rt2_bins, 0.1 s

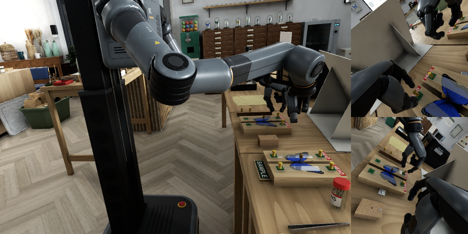R 580 -149 95, 1 0 -100, 34 94 0, 16, tips 17 24 108, 26 69 109, 6 43 74, -13 40 66. L 583 39 70, 11 -5 -99, -91 40 -12, 10, tips 17 -27 124, 25 -63 125, 6 -44 75, -13 -40 66. Base. Camera 323 -887 395, -16 92 -35, 99 13 -8

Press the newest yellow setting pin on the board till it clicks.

0 128 128 128 128 128 128 211 128 128 128 128 128 128 128 128 128 128 128 128 125 130 127 128 128 128 234 128 128 128 128 128 128 128 128 128 128 128 128 128 128 128
